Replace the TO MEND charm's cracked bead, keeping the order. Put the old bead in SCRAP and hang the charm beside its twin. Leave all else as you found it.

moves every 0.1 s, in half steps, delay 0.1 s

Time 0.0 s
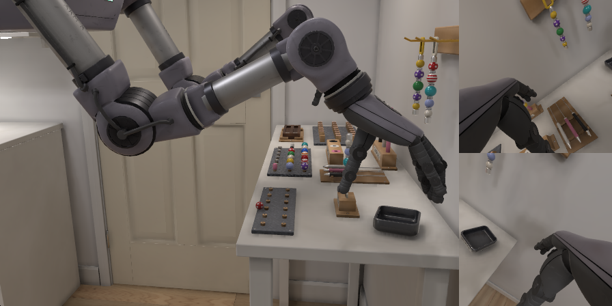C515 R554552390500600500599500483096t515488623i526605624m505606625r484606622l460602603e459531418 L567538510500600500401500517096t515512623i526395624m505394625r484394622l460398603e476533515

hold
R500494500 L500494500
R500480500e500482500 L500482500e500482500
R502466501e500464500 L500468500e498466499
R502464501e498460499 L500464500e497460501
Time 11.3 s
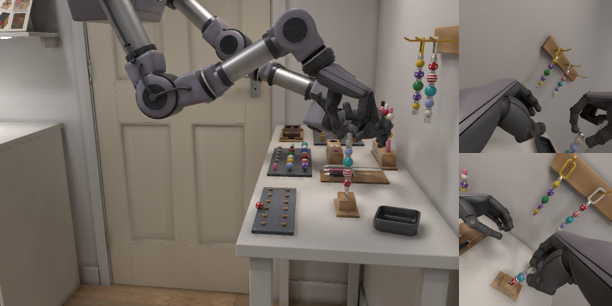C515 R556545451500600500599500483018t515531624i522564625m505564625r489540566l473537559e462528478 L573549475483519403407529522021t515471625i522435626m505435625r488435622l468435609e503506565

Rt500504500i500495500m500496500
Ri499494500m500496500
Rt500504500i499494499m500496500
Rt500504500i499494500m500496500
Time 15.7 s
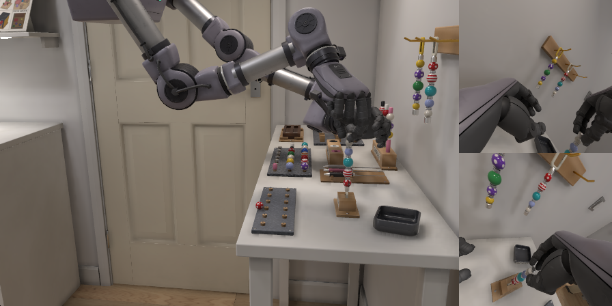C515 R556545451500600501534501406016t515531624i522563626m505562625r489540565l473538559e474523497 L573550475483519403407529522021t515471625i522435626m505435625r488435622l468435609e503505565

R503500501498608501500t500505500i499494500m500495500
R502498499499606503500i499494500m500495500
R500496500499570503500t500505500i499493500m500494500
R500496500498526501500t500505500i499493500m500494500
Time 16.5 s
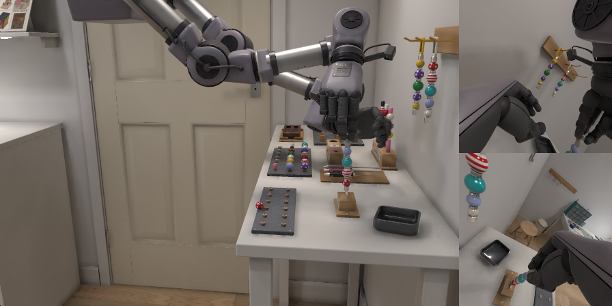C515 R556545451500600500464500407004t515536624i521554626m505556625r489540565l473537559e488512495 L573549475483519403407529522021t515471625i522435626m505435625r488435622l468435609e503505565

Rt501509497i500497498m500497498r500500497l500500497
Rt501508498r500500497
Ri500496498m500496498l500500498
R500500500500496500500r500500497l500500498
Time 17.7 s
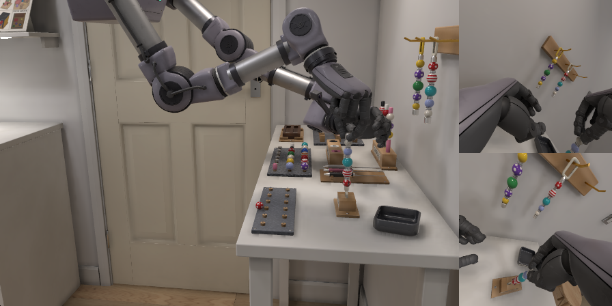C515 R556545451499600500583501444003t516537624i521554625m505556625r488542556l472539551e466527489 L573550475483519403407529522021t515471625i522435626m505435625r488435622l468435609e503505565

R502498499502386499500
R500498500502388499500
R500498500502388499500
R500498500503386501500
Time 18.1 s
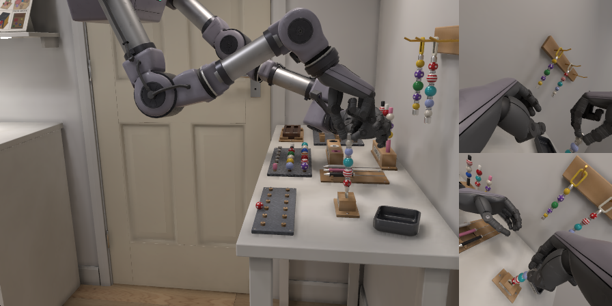C515 R556545451499600498597501523003t516537624i521554625m505556625r488542556l472540551e463526468 L573550475483519403407529522021t515471625i522435626m505435625r488435622l468435609e503505565

R501498497503386501500
R501498497503388501500
R502498499503388501500
R503498501504394503500t500508497i500496499m500495498
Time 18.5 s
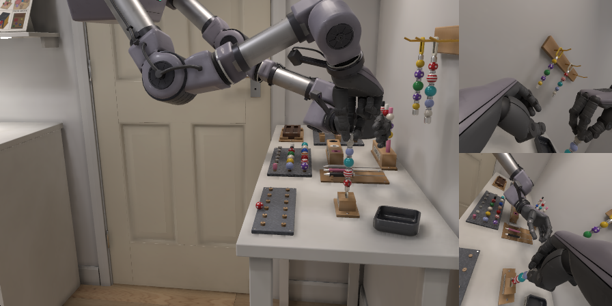C515 R556545450500600498548501588003t516537624i521554625m505556625r488542556l472540551e475515457 L573550475483519403407529522021t515471625i522435626m505435625r488435622l468435609e503506565

R501498502504434503500t500503499i500499500m500498499
R499498503503490501500t500499500i500501500m500501500
R497500499500548500500
R497500499500588500500t500499500m500501500
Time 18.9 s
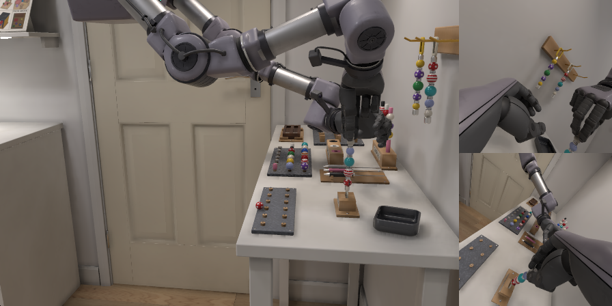C515 R557545450500600499535501594006t516535624i521556625m505557626r488542556l472540551e479512457 L573550475483519403407529522021t515471625i522435626m505435625r488435622l468435609e503505565

R498500501500606500500i500501500m500501500
R498500501500612500500t500498500i500503500m500502500
R501500502502610499500t500496500i501506500m500505499r500499502l500499502
R501500502501610497500r500499505l500499504
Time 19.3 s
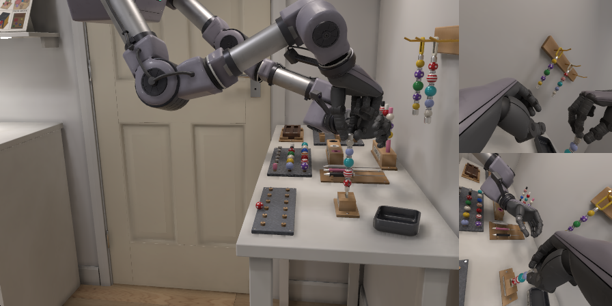C515 R556545451499600500592501540011t515533624i521558625m505560625r488542556l472539552e464524463 L573549475483519403407529522021t515471625i522435626m505435625r488435622l468435609e503505565

R499500503499610498500t500498500i500504500m500502500r500498508l500499505
R499500503498612501500l500499505
R501502502498612501500r500499505l500499504
R501500502498610501500
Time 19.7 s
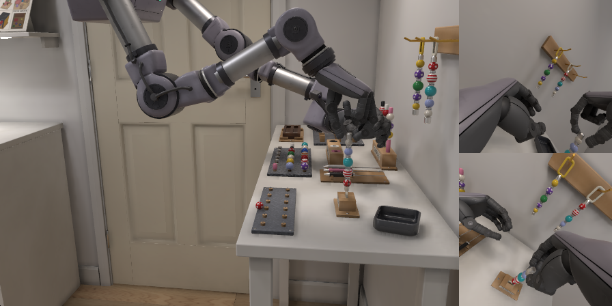C515 R556545451500600501592501461016t515531624i522562625m505562625r489540564l473538558e464528484 L573550475483519403407529522021t515471625i522435626m505435625r488435622l468435609e503505565

R501500502498610501500
R501500502498610501500l500500501
R503500501498610501500
R504500503499610503500t500501500i500499500m500498500
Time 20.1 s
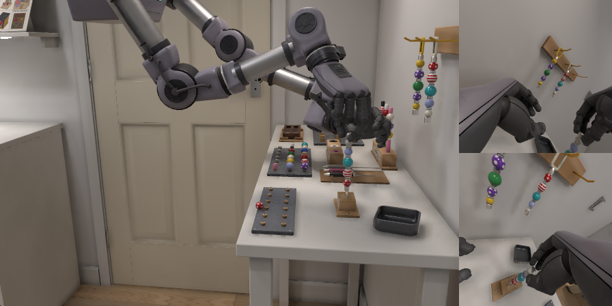C515 R556545451501600501535501406016t515531624i522562625m505562625r489540566l473538559e474523497 L573550475483519403407529522021t515471625i522435626m505435625r488435622l468435609e503505565

R504498503499612503500t500505500i500496500m500495500
R501498502499608503500i500496500m500495500
R500498500496570502500t500504500i500495500m500494500
R499498498496528502500t500504500i500495500m500494500
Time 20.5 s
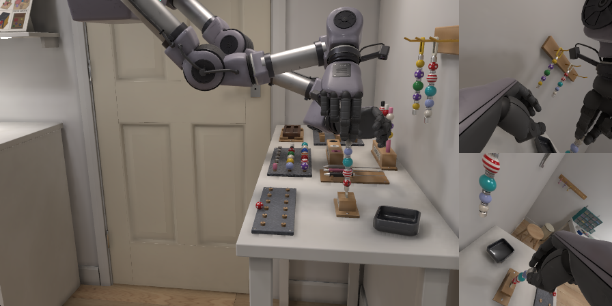C515 R557545451501600500466500406007t515535624i521558625m505557626r489540566l473538559e488513495 L574549475483519403407529522021t515471625i522435626m505435625r488435622l468435609e503506565

R497500499501504502500t499500500i500495500m500494500
Rt500503499i500499500m500498499
Rt501508497i500498498m500498497r500500499l500500499
Rt502514496i500497498m500497497r500500497l500500497
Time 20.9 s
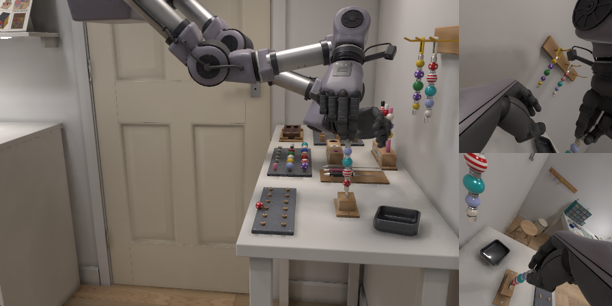C515 R556545451500600500464500407005t515535624i521556625m505555626r489540565l473538559e488512495 L573549475483519403407529522021t515471625i522435626m505435625r488435622l468435609e503505565

Ri500496498m500495497
Rt501511497i500495499r500500497l500500498
Ri500494498r500500497l500500498
R501500502500486500500l500500498
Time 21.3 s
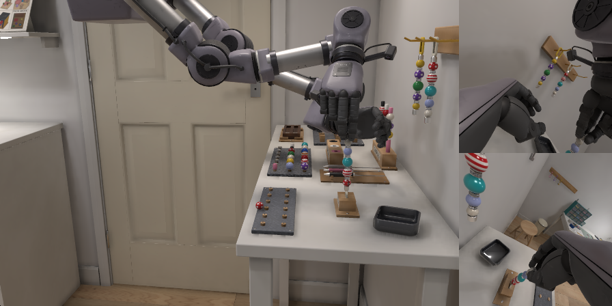C515 R556545451500600500464500407003t516537624i521557625m505555625r489540561l473538556e488512495 L573549475483519403407529522021t515471625i522435626m505435625r488435622l468435609e503505565

R501502502500444500500r500500497l500500498
R498502501500406500500
R496502500500390500500r500501497l500501498
R497500499500388500500
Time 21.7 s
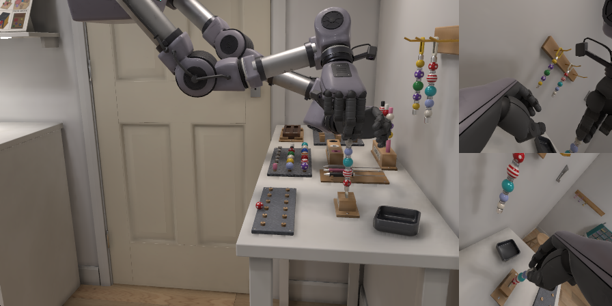C515 R556545451499600501521501402003t516537624i521557625m505554625r489540558l473538554e477521497 L573550475483519403407529522021t515471625i522435626m505435625r488435622l468435609e503505565

R499500498499386498500
R499500498499386498500m500497499r500501499l500501498
R499500498500386500500
R500498500500386500500
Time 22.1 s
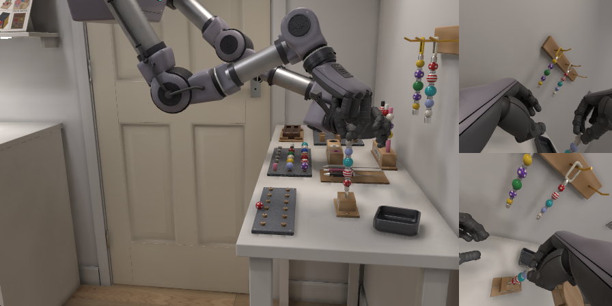C515 R556545451499600500587501450003t516538624i521557625m505554625r488542556l472539551e465528488 L573550475483519403407529522021t515471625i522435626m505435625r488435622l468435609e503505565

R500500500502388499500t500510497i499493498r500502499l500501499
R499500498502386499500
R501498497503386501500
R500500500503388501500
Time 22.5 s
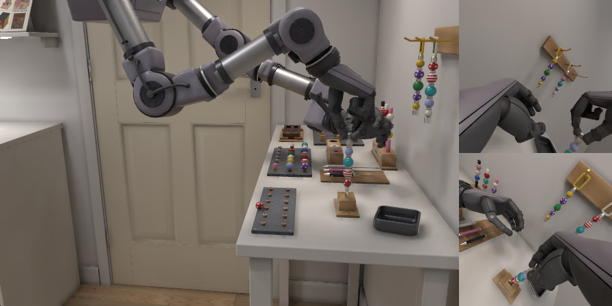C515 R556545451499600498595501530003t516538624i521557626m505554625r488543556l472540551e463525467 L573550475483519403407529522021t515471625i522435626m505435625r488435622l468435609e503505565

R500500500503388501500
R499500498503388501500
R501500497503388501500
R502498499503402501500t499506498i500495498m500498499
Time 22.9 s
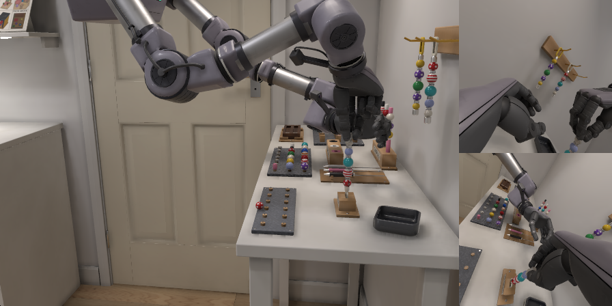C515 R557545450501600498542501591003t516538624i521557626m505554625r488543555l472540551e477513457 L573550475483519403407529522021t515471625i522435626m505435625r488435622l468435609e503506565

Rt500501500i500499500m500499500
R499500503501506502500t500499500i500501500m500501500
R497502499501562502500
R497502499501596502500i500501500m500501500
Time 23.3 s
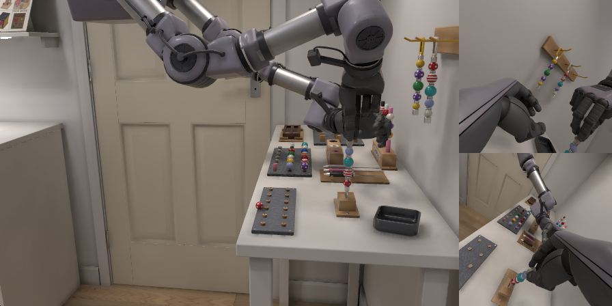C515 R557545451500600499539501592006t516536625i521559626m505555625r488543555l472540551e478512457 L573549475483519403407529522021t515471625i522435626m505435625r488435622l468435609e503505565

R496500502500610500500t500499500i500501500m500501500
R499500503499610498500t500497500i500504500m500504500
R501500502501610497500t500495500i500505500m500507500r500498504l500499503
R501500502501612497500i500503500r500499505l500499504
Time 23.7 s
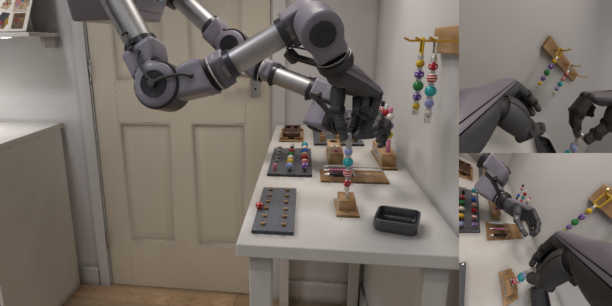C515 R556545451499600500594501535013t516533625i522562626m505559625r488543556l472540551e464524465 L573549475483519403407529522021t515471625i522435626m505435625r488435622l468435609e503505565

R498500501500610500500t499498500m500503500r500499505l500499505
R499500503498612501500r500499505l500499505
R501500502498610501500r500499505l500499504
R501498502498610501500i500499500r500498504l500499503
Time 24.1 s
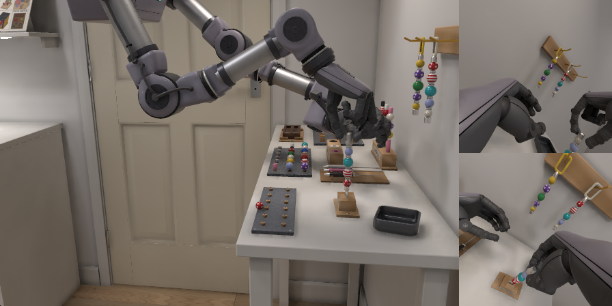C515 R556545451500600501590501456017t515531625i522563626m505562625r489541563l473538558e464528486 L573550475483519403407529522021t515471625i522435626m505435625r488435622l468435609e503505565

R501498502498610501500
R503500501496610502500
R503500501496612502500
R503498501498610501500t500503500i500496500m500497500
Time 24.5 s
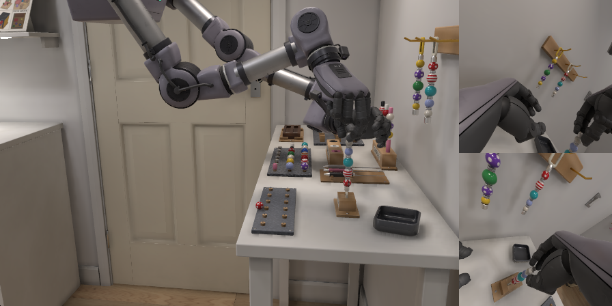C515 R556545451500600501529501404016t515531625i522562626m505562625r489540566l473538559e475522497 L573550475483519403407529522021t515471625i522435626m505435625r488435622l468435609e503505565

R503498501498612501500t500506500i499493500m500495500
R503498501498596501500t500506500m500495500
R500498500499558503500t500506500i499493499m500495500
R497498499499518503500t500501500i500497499m500495500
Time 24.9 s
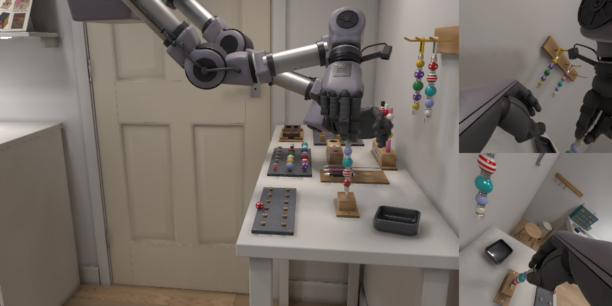C515 R557545451500600500465500406006t514535625i521556626m505557626r489540566l473538559e488512495 L574549475483519403407530522021t515471625i522435626m505435625r488435622l468435609e503505565

R497500499t501503499i500497499m500499499
Rt501509497i500496499m500498498r500500499
Rt502514495i500494498m500497497r500500497l500500497
Rt502514495i499493497m500494497
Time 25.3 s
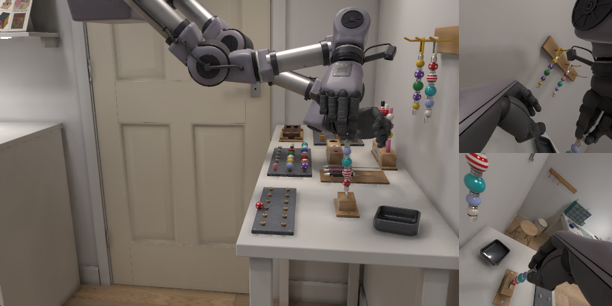C515 R556545451500600500464500407004t515537624i521555626m505557625r489540564l473538558e488512495 L573549475483519403407529522021t515471625i522435626m505435625r488435622l468435609e503505565

Rt502512496r500500497
R500500500500494500500r500500497l500500498
R501500502502458499500l500500498
R501500502502416499500t501511496r500500497l500500498
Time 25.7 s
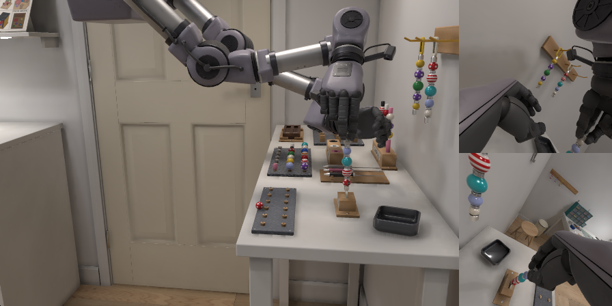C515 R557545451500600501476501403003t515538624i521555625m505557625r489540561l473538555e486514496 L574549475483519403407530522021t515471625i522435626m505435625r488435622l468435609e503505565

R497502499500394500500
R497500499498388501500r500501497l500501498
R499500498500386500500
R499500498499388498500
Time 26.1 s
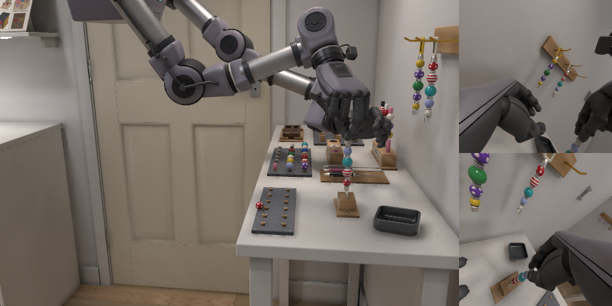C515 R556545451499600501554501416003t515538624i521555625m505556625r488541557l473539553e471525495 L573550475483519403407529522021t515471625i522435626m505435625r488435622l468435609e503505565

R499498498499388498500t500511497r500501499l500501498
R499498498502386499500
R502498499502388499500
R500500500502388499500r500502499l500501500
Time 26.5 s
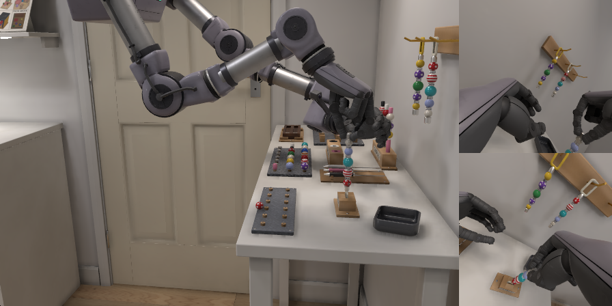C515 R556545451499600499598501483003t515538624i521555625m505556625r488542556l472540551e463528479 L573549475483519403407529522021t515471625i522435626m505435625r488435622l468435609e503505565

R500500500502386499500
R499498498503386501500
R501498497503386501500
R502498499503386501500
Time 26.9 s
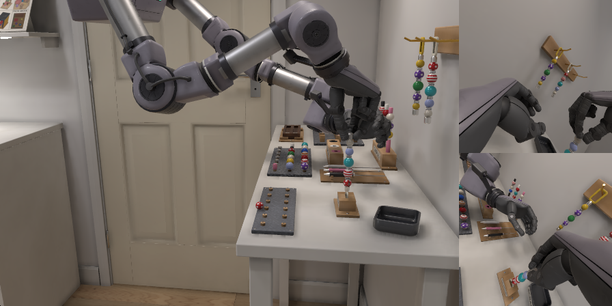C515 R556545451500600498572501570003t515538624i521555625m505556625r488543556l472540551e467521460 L573550475483519403407529522021t515471625i522435626m505435625r488435622l468435609e503506565

R502498499503386501500
R500498500503394501500t500509497i500495499m500495498
R501498502503436501500t500503499i500498499m500498499
R501498502503490501500t500499500i500500499m500501500
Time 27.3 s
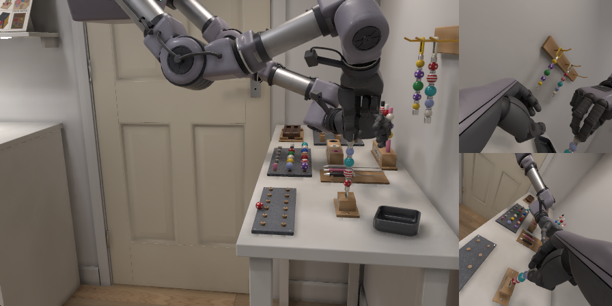C515 R557545451501600499521500598004t515537624i521555626m505557625r488543556l472540551e482509458 L574549475483519403407530522021t515471625i522435626m505435625r488435622l468435609e503506565

R497500499501548502500i500500499
R497500499499588503500i500501500m500501500
R496500502500606500500t500499500m500501500
R499500503501610497500t500497500i500503501m500502500
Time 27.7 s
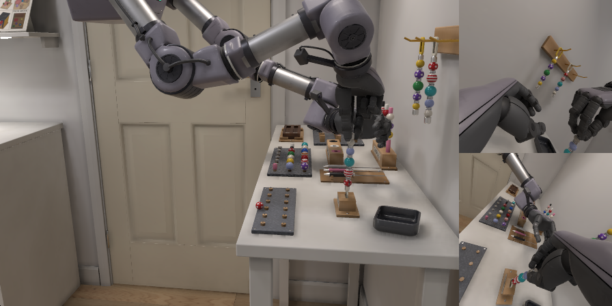C515 R556545451499600499567501574007t515535625i521556625m505559626r488543556l472540551e470518458 L573550475483519403407529522021t515471625i522435626m505435625r488435622l468435609e503505565

R499500503501612497500t500495499i501506500m500505499r500499502l500499502
R501500502500612500500t500496500r500499505l501498505
R501500502500610500500t500498500m500502500r500499505l501498506
R500500500500610500500r500499505l500499505
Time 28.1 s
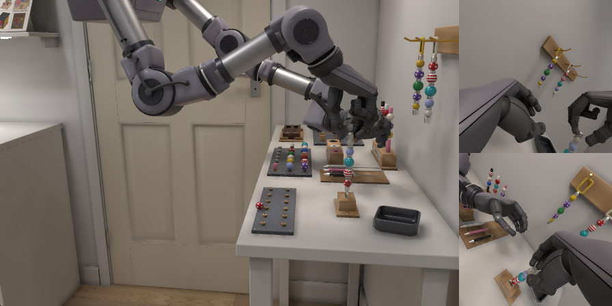C515 R557545451500600501600500500017t515531624i522562625m505563625r488542560l473538556e462527473 L573549475483519403407529522021t515471625i522435626m505435625r488435622l468435609e503505565

R498502501498610501500r500499505l500499503
R501502502498610501500r500499504
R502500504498610501500r500499503l500500501
R501500502496608502500l500500501
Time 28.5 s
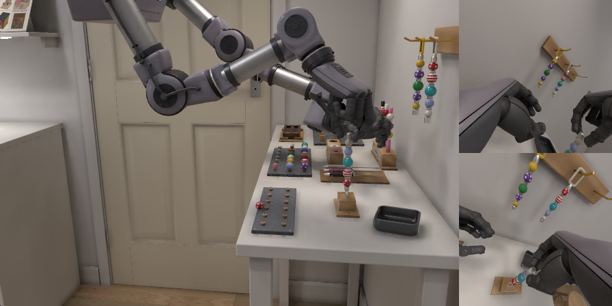C515 R556545451501600502569501427016t515531624i522562625m505563625r489541565l473537559e468527493 L573550475483519403407529522021t515471625i522435626m505435625r488435622l468435609e503505565

R502500504497610504500
R504500503499610503500t500502500i500499500m500499500
R503500501498610501500t500505500i500495500m500495500
R500498500499606503500t500505500
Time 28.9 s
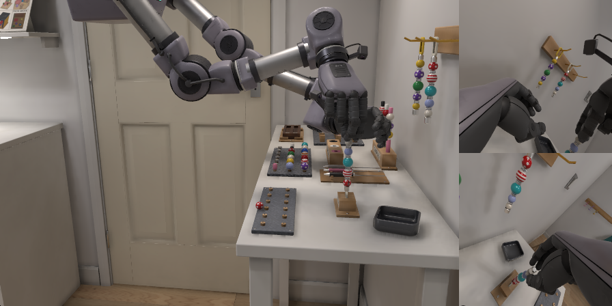C515 R557545451501600501494501400013t515533624i522561625m505561625r489540566l473537559e481518497 L573550475483519403407529522021t515471625i522435626m505435625r488435622l468435609e503505565

R500498500499568503500t500505500i500495500m500495500
R500498500499526503500t500505500i500495500m500495500
Rt501500500i500498500m500495500
Rt501504499i500498499m500499499
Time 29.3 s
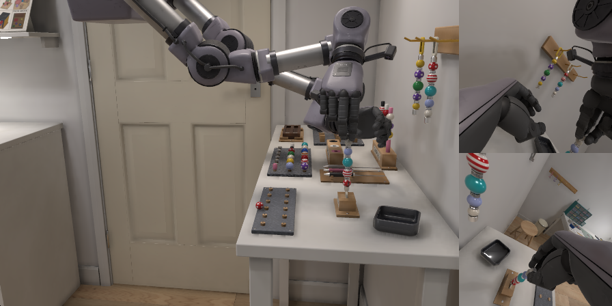C515 R556545451500600500464500407006t514535625i521557626m505556626r489540566l473537559e488512495 L573550475483519403407529522021t515471625i522435626m505435625r488435622l468435609e503505565

Rt501509497i500497498m500498498r500500499l500500499
R500500500500500500500t501514495i500495498m500497497r500500497l500500497
Rm500495498
R500500500500492500500t502511496i499494498m500495498r500500497l500500497
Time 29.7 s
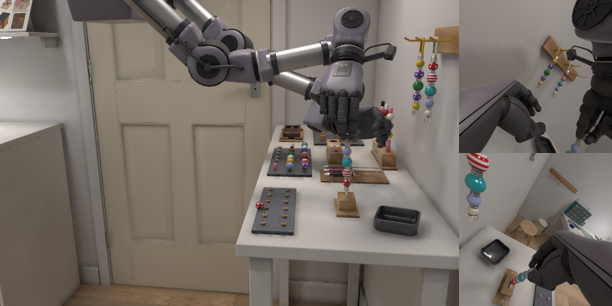C515 R556545451500600500464500407004t514538624i521557625m505557625r489540563l473538557e488512495 L573550475483519403407529522021t515471625i522435626m505435625r488435622l468435609e503505565

R502500499500454500500t502510497i499493498r500500497l500500498
R500500500500412500500l500500498
R496502500500390500500t501510497r500500497l500500498
R497500499500386500500
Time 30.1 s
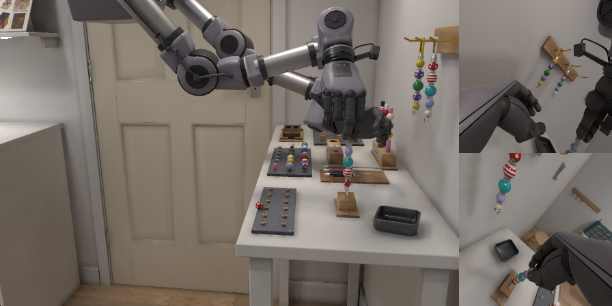C515 R556545451499600501517501401003t516538624i521557626m505556625r489540560l473538554e478520497 L573550475483519403407529522021t515471625i522435626m505435625r488435622l468435609e503505565

R499498498500386500500r500501497l500501498
R499500498499386498500
R499500498501388497500
R500500500502388499500t500510497r500501499l500501499
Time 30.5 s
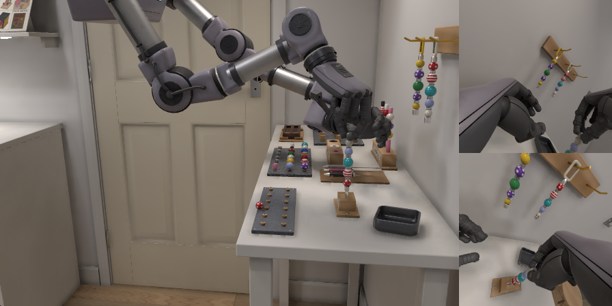C515 R556545451499600500584501446003t516538624i521557626m505556625r488541557l473538553e466528489 L573550475483519403407529522021t515471625i522435626m505435625r488435622l468435609e503505565

R502500499502386499500
R500500500502386499500
R499498498502386499500r500501499l500501499
R499500498503388501500
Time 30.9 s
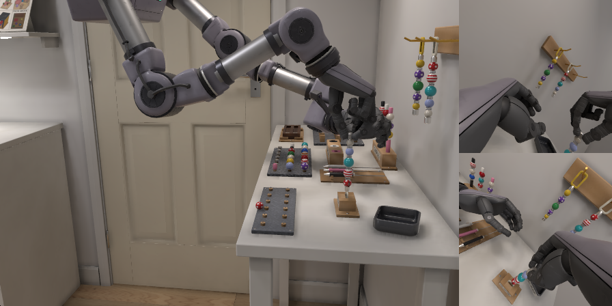C515 R556545451500600499597501526003t515538624i521557626m505556625r488542556l472539552e463525468 L573550475483519403407529522021t515471625i522435626m505435625r488435622l468435609e503505565

R501500497503386501500
R502500499503388501500
R500500500503384501500
R500498500503396501500t499507498i500495498m500497499
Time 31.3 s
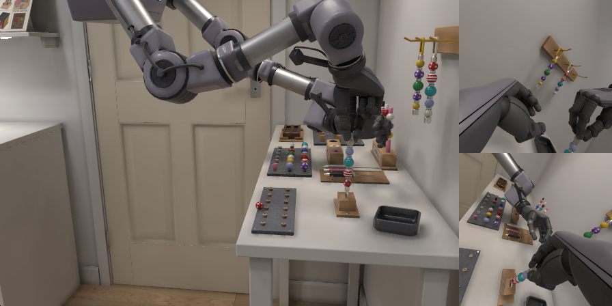C515 R557545450500600499546501589003t515538624i521557626m505556625r488543556l472540551e476514457 L573550475483519403407529522021t515471625i522435626m505435625r488435622l468435609e503506565

R501498502503438501500t500503499i500498499m500499499
R499498503501496502500t501500500i500501500m500501500
R497500499500552500500t500499500
R497502499500590500500i500501500m500501500
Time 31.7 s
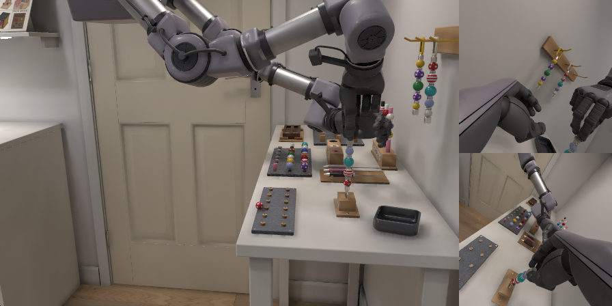C515 R557545451500600499537501593006t515536625i521558626m505557625r488543556l472540551e479512457 L573549475483519403407529522021t515471625i522435626m505435625r488435622l468435609e503505565

R498502501500606500500t500499500i500501500
R499500503500610500500t501498500i500503500m500503500
R499500503501610497500t501495500i500504500m500505500r500499503l500499502
R499500503501612497500t500496500m500504500r500498506l501498505
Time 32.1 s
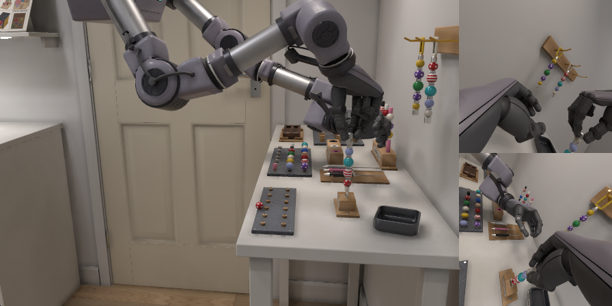C515 R556545451499600500592501538012t516534625i522561626m505560625r488543556l472540551e464524464 L573549475483519403407529522021t515471625i522435626m505435625r488435622l468435609e503505565

R501500502500610500500r500497507l501498506
R501498502498612501500r500498506l500499505
R501500502498610501500r500499504l500500503
R501502502498610501500r500500503l500500502
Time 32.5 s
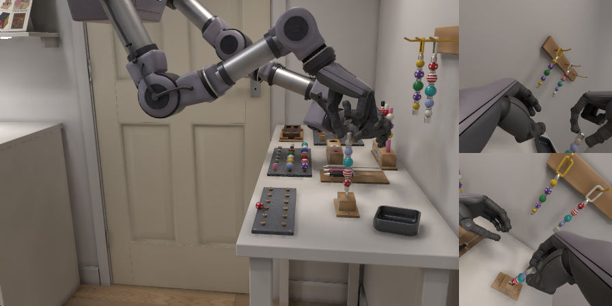C515 R556545451500600501591501459016t515531625i522563626m505562625r489540564l473538558e464528485 L573549475483519403407529522021t515471625i522435626m505435625r488435622l468435609e503505565

R501500502498610501500
R501500502496608502500l500500501
R503500501496608502500
R503498501498608501500t500503500i500497500m500498500
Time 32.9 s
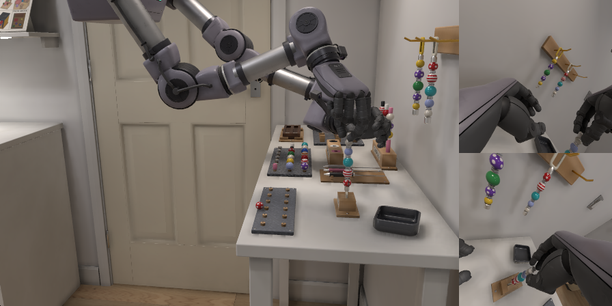C515 R556545451500600501534501406016t515531625i522563626m505562625r489540566l473538559e474523497 L573550475483519403407529522021t515471625i522435626m505435625r488435622l468435609e503505565

R503498501498612501500t500506500i499494500m500495500
R501498502499602503500i499493500
R500498500499566503500t500506500i499493500m500495500
R500498500499526503500t500501500i500498499m500495500
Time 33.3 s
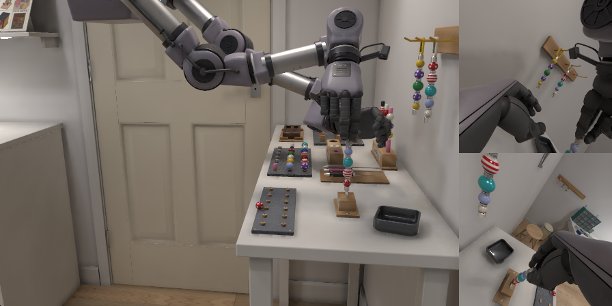C515 R557545451501600500466500406006t515536625i521557627m505557625r489540566l473538559e488513495 L574549475483519403407530522021t515471625i522435626m505435625r488435622l468435609e503505565

Rm500495500
Rt501506498i500494498m500499499
Rt501512496i499492498m500499498r500500498l500500499
Rt501512496m500498498r500500497l500500497
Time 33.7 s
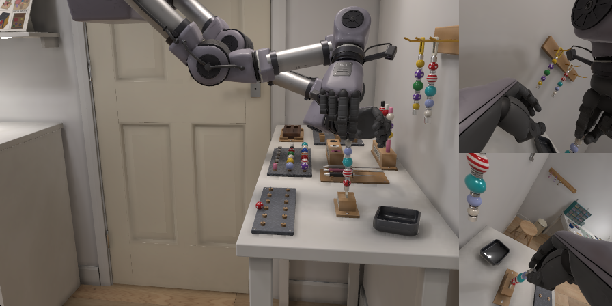C515 R557545451500600500464500407004t514536625i521556626m505556625r489540566l473538559e488512495 L573549475483519403407529522021t515471625i522435626m505435625r488435622l468435609e503505565

Rr500500497
R500500500500494500500t502510497m500496498r500500497l500500498
R500500500502458499500r500500497l500500498
R500500500502414499500
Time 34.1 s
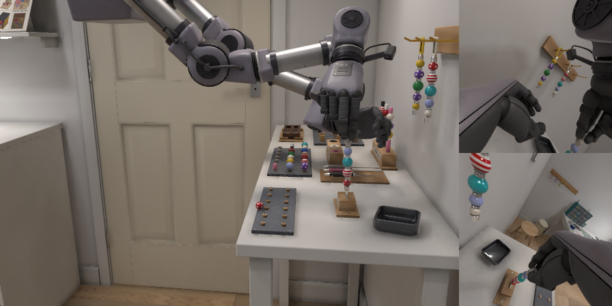C515 R557545451500600501476501403004t515537624i521556626m505556625r489540561l473538556e486514496 L574549475483519403407530522021t515471625i522435626m505435625r488435622l468435609e503505565

R496502500500392500500t502511497i499492498r500500497l500500498
R497500499500388500500t501512496l500501498
R499498498499388498500t501513496i499491497m500496498r500501497l500501498
R499500498499388498500l500501498
